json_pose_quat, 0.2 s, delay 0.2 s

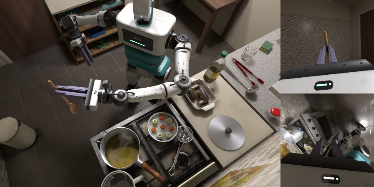R 345 -239 1103, 20 46 -86, -84 -38 -40, 40. L 663 -91 1350, 41 -89 17, -91 -42 0, 11. Base. Camera 819 386 1978, -42 -23 -88, -47 88 -1
{"right": {"position": [0.345, -0.239, 1.103], "rotation": [0.259, -0.829, 0.495, 0.034], "gripper": 0.040}, "left": {"position": [0.663, -0.091, 1.350], "rotation": [0.412, 0.542, -0.346, 0.645], "gripper": 0.011}, "base": [0.000, 0.000, 0.000]}

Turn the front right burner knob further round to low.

{"right": {"position": [0.345, -0.238, 1.104], "rotation": [0.260, -0.829, 0.495, 0.033]}, "left": {"position": [0.663, -0.090, 1.351], "gripper": 0.000}, "base": [0.000, 0.000, 0.251]}
